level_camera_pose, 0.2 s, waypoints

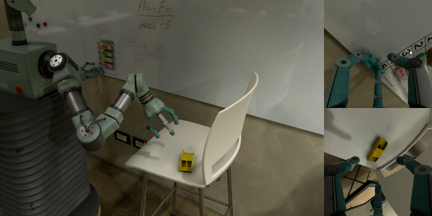R 26 660 1124, 55 82 -16, 81 -57 -14, 95, tips 0 -56 146, 48 28 146, -48 28 146. L -473 714 2053, 70 -15 70, -9 -99 -13, 50, tips 0 33 146, 28 -17 146, -28 -16 146. Base. Camera 1521, 0 44 90, 100 0 0
R507665531555582484581443486095t500500500i500500500m500500500 L382678763570485570491401487050t500500500i500500500m500500500 B500500500

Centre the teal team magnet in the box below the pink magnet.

Rm501500500 L384678762569485571492401488050m499499500 B501501500
